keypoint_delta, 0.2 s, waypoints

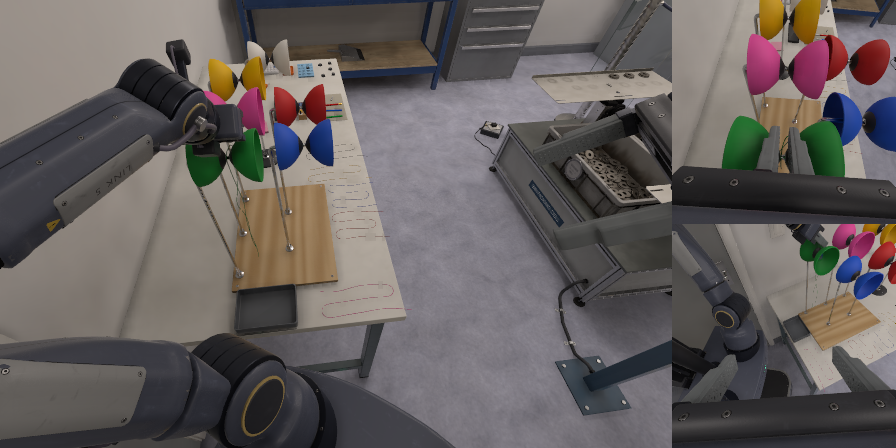R 215 217 219, -74 65 16, 25 4 97, 110. L -206 345 485, -7 70 71, 100 0 10, 9. Camera 1556, 0 78 63, 100 0 0

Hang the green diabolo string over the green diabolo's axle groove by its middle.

L500500499505499501496499500
